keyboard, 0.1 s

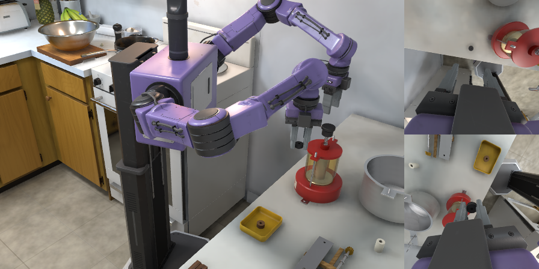R 276 591 944, 0 100 0, -99 0 17, 24. L 445 609 1215, 0 100 0, -65 0 -76, 60. Base. Camera 1662, 0 51 86, 100 0 0

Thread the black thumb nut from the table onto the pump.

R> d16 r2 w13 q11 x24 L> f24
